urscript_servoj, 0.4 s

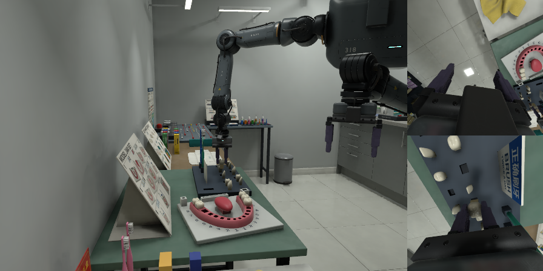R joints 4 93 -83 96 -11 -4 -119, 97 -595 101, 0 -1 -100, 51 -86 0, 29. L joints 23 -10 -37 91 15 -115 24, 462 -33 299, 0 0 -100, 0 -100 0, 94. Torso joints 679. Base. Camera 1256 -12 467, -85 -50 -18, -51 86 -1
servoj([0.0684, 1.6167, -1.4493, 1.6821, -0.1950, -0.0691, -2.0855]) # right
rq_move(176) # right
servoj([0.3952, -0.1703, -0.6511, 1.5826, 0.2590, -2.0107, 0.4267]) # left
rq_move(0) # left
set_torso([0.679])
set_base([0.000, 0.000, 0.0000])

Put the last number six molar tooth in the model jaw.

servoj([0.1565, 1.6556, -1.3454, 1.7695, -0.3883, -0.0993, -1.7450]) # right
rq_move(254) # right
set_base([0.000, 0.000, 0.0001])
